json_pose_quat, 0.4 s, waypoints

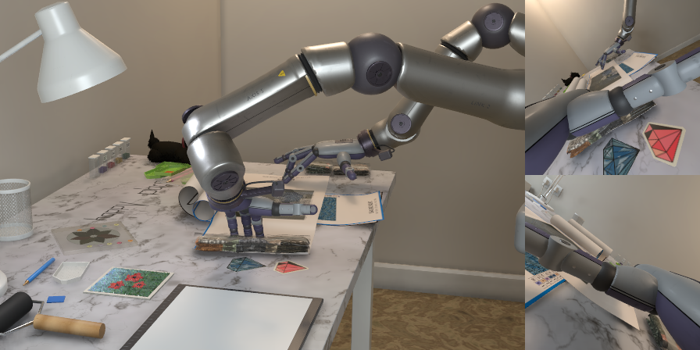R 641 168 725, 32 29 -90, 69 58 43, 99, tips 134 1 35, 29 116 137, 6 116 137, -21 151 116. L 393 599 751, 1 -17 -98, -66 74 -13, 106, tips 134 0 35, 28 -116 137, 5 -131 135, -18 -116 134. Camera -645 1591 1284, 69 -68 -26, -70 -71 0
{"right": {"position": [0.641, 0.168, 0.725], "rotation": [0.089, 0.407, 0.886, 0.205], "gripper": 0.099, "thumb": [0.134, 0.001, 0.035], "index": [0.029, 0.116, 0.137], "middle": [0.006, 0.116, 0.137], "ring": [-0.021, 0.151, 0.116]}, "left": {"position": [0.393, 0.599, 0.751], "rotation": [0.027, 0.352, -0.932, 0.083], "gripper": 0.106, "thumb": [0.134, 0.000, 0.035], "index": [0.028, -0.116, 0.137], "middle": [0.005, -0.131, 0.135], "ring": [-0.018, -0.116, 0.134]}}

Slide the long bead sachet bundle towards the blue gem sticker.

{"right": {"position": [0.639, 0.166, 0.719], "rotation": [0.083, 0.410, 0.887, 0.194], "gripper": 0.084, "index": [0.028, 0.115, 0.137], "middle": [0.005, 0.106, 0.140]}, "left": {"position": [0.399, 0.589, 0.756], "rotation": [0.028, 0.344, -0.935, 0.082], "gripper": 0.105, "index": [0.028, -0.115, 0.137], "ring": [-0.017, -0.116, 0.134]}}
